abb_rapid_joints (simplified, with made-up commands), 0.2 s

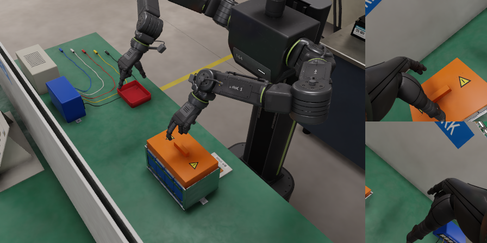R joints 120 47 -112 112 -105 67 -111, 543 -166 327, 0 0 -100, 100 0 0, 60, tips 13 -11 103, 13 88 104, 5 36 63, -9 34 55, -18 33 50. L joints 109 36 -109 117 66 -67 90, 502 67 254, -6 -10 -99, -100 1 6, 81, tips 13 11 103, 20 -89 104, 5 -90 105, -9 -34 55, -18 -32 51. Torso joints 710. Base. Camera 959 684 1055, -42 -57 -71, -80 60 0
T_ROB_R: MoveAbsJ [120.3,46.9,-111.7,111.7,-105.1,67.4,-111.3], v10, fine, tool0;
T_ROB_R: g_MoveTo 60.0;
T_ROB_R: Set_thumb [12.7,-10.6,103.2];
T_ROB_R: Set_index [13.0,87.6,104.3];
T_ROB_R: Set_middle [4.8,36.3,62.9];
T_ROB_R: Set_ring [-8.6,34.0,55.3];
T_ROB_R: Set_little [-18.1,32.7,49.8];
T_ROB_L: MoveAbsJ [109.1,36.1,-108.9,117.4,65.9,-67.4,90.3], v10, fine, tool0;
T_ROB_L: g_MoveTo 80.6;
T_ROB_L: Set_thumb [12.7,10.6,103.2];
T_ROB_L: Set_index [19.7,-89.0,104.3];
T_ROB_L: Set_middle [5.3,-89.5,105.2];
T_ROB_L: Set_ring [-8.7,-33.6,55.5];
T_ROB_L: Set_little [-17.7,-32.3,50.6];
Set_torso [710.3];
Set_base [0.0,0.0,0.0];

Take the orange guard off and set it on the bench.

T_ROB_R: MoveAbsJ [120.2,46.9,-111.7,111.7,-105.1,67.3,-111.3], v10, fine, tool0;
T_ROB_R: g_MoveTo 60.4;
T_ROB_R: Set_thumb [12.5,-10.3,103.3];
T_ROB_R: Set_index [13.2,89.0,104.2];
T_ROB_R: Set_middle [4.8,36.7,63.1];
T_ROB_R: Set_ring [-8.6,33.7,55.6];
T_ROB_R: Set_little [-17.9,33.0,50.2];
T_ROB_L: MoveAbsJ [113.8,32.7,-114.2,117.1,64.4,-68.5,92.2], v150, fine, tool0;
T_ROB_L: Set_thumb [12.6,10.3,103.3];
T_ROB_L: Set_ring [-8.8,-33.7,55.5];
T_ROB_L: Set_little [-17.3,-32.2,51.0];
Set_base [-0.1,0.2,0.0];
